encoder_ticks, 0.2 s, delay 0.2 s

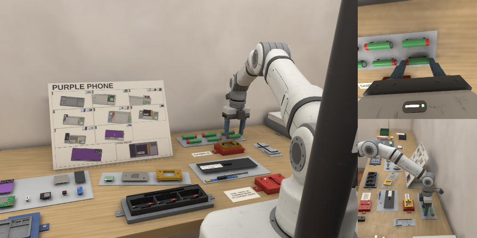R joints 18 66 52 0 62 -19, 750 -227 833, 0 1 -100, 2 -100 -1, 64. Torso joints 502. Camera -317 445 1299, 89 -34 -32, -34 -94 5
2256,2803,2638,2052,2751,1826,64,502

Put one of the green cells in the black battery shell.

2229,2671,2836,2047,2682,1665,55,502
